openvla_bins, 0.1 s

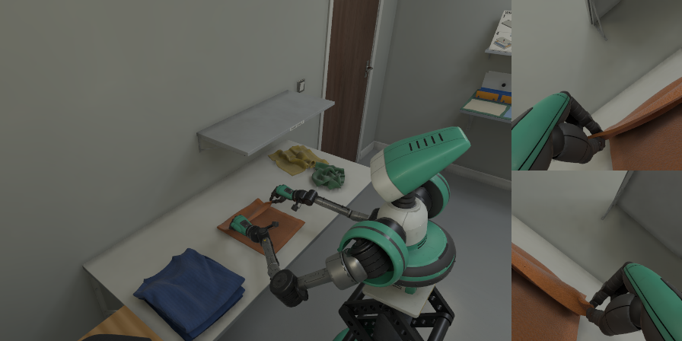R 85 153 1862, -51 49 71, -66 -75 4, 0, tips 16 40 124, 17 53 126, 6 45 63, -10 43 56, -22 42 51. L -93 264 1680, -42 41 81, 54 83 -14, 0, tips 13 -42 124, 17 -52 126, 6 -45 63, -10 -43 56, -22 -42 51. Base. Camera 1170, -2 -85 -53

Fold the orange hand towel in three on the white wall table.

131 133 128 127 129 127 0 128 128 128 128 128 128 128 128 128 128 128 128 128 128 128 132 133 128 127 128 126 1 128 128 128 128 128 128 128 128 128 128 128 128 128 128 128 128 128 128
